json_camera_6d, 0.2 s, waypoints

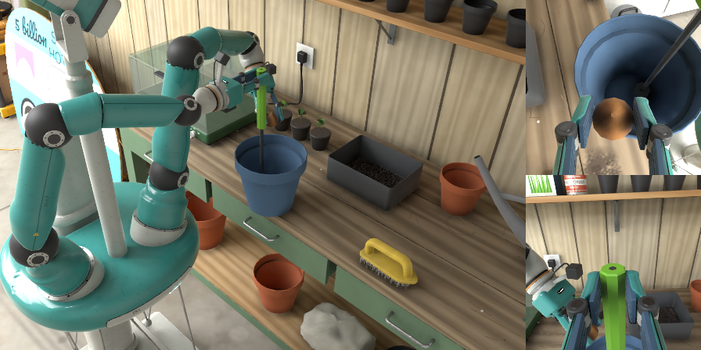R -11 -246 1328, 70 -43 57, 71 42 -56, 23. L 26 -164 1546, 31 95 -6, -89 27 -36, 40. Camera 1938, 0 -80 -60
{"right": {"position": [-0.011, -0.246, 1.328], "rotation": [-0.002, -0.798, -0.603, 0.714, 0.421, -0.559], "gripper": 0.023}, "left": {"position": [0.026, -0.164, 1.546], "rotation": [0.327, -0.160, -0.931, -0.894, 0.267, -0.360], "gripper": 0.040}}

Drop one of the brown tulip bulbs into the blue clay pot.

{"right": {"position": [-0.011, -0.246, 1.328], "rotation": [-0.003, -0.799, -0.601, 0.715, 0.419, -0.560], "gripper": 0.012}, "left": {"position": [0.023, -0.127, 1.527], "rotation": [0.267, -0.151, -0.952, -0.929, 0.223, -0.296], "gripper": 0.031}}
